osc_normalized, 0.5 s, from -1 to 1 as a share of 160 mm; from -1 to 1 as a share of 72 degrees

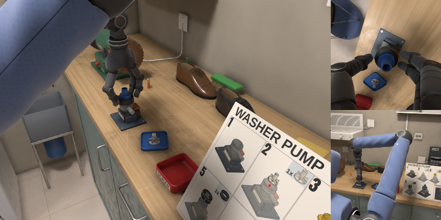R 655 85 103, 0 -1 -100, 93 37 0, 63, tips 0 -44 176, 15 43 178, -15 42 178. Base. Camera 385 -710 559, 40 74 -53, 87 -49 -2

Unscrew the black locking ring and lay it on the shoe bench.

[-0.002, 0.000, 0.000, 0.000, 0.000, 0.000, 0.54, 0.000, 0.126, -0.025, 0.000, -0.105, -0.019, 0.000, -0.110, -0.018, 0.000, 0.000, 0.000]
